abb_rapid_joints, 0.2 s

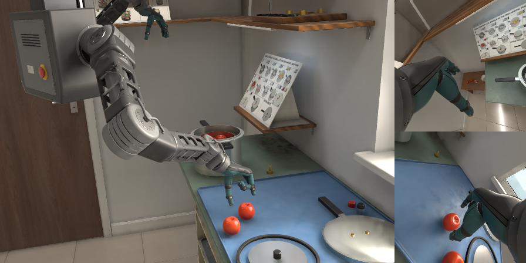R joints -45 51 5 118 -3 -44 54, 335 -461 83, 4 -21 -98, 98 -20 8, 52, tips 15 1 125, 15 92 126, 7 44 74, -10 40 66. L joints 72 46 -39 103 57 -102 37, 579 264 563, 0 0 -100, -100 0 0, 96, tips 15 12 123, 21 -106 124, 4 -106 125, -13 -107 122. Torso joints 564. Base. Camera -531 -1239 687, 63 71 -31, 74 -67 -6
T_ROB_R: MoveAbsJ [-45.3,51.1,4.9,117.8,-3.5,-43.7,54.2], vmax, fine, tool0;
T_ROB_R: g_MoveTo 51.6;
T_ROB_R: Set_thumb [14.9,1.3,124.5];
T_ROB_R: Set_index [15.0,92.0,125.9];
T_ROB_R: Set_middle [6.5,43.8,74.0];
T_ROB_R: Set_ring [-10.0,40.3,66.2];
T_ROB_L: MoveAbsJ [72.4,46.2,-39.3,103.4,57.1,-101.8,37.3], vmax, fine, tool0;
T_ROB_L: g_MoveTo 96.0;
T_ROB_L: Set_thumb [15.0,12.0,123.1];
T_ROB_L: Set_index [21.1,-105.6,124.2];
T_ROB_L: Set_middle [4.0,-106.2,125.3];
T_ROB_L: Set_ring [-12.6,-106.9,121.5];
Set_torso [563.7];
Set_base [0.0,0.0,0.0];

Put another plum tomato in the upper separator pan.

T_ROB_R: MoveAbsJ [-45.4,50.5,4.9,117.4,-4.4,-44.4,55.8], vmax, fine, tool0;
T_ROB_R: Set_thumb [14.8,1.2,124.5];
T_ROB_R: Set_index [15.0,92.2,125.8];
T_ROB_R: Set_middle [6.5,43.8,74.1];
T_ROB_R: Set_ring [-10.0,40.3,66.3];
T_ROB_L: MoveAbsJ [72.3,46.2,-39.3,103.4,57.1,-101.7,37.3], vmax, fine, tool0;
Set_base [-0.1,0.1,0.0];
